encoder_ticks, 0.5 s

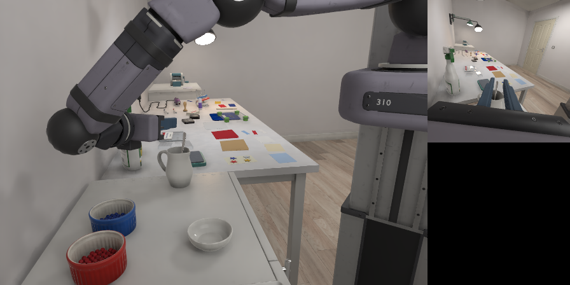R joints 46 82 53 -64 101 -40, 177 -470 190, -94 -30 -17, -30 95 -1, 25. Torso joints 880. Camera 627 27 338, -75 -59 -29, -61 79 -2
2574,2977,2649,1317,3199,1592,25,880

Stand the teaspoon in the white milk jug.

done
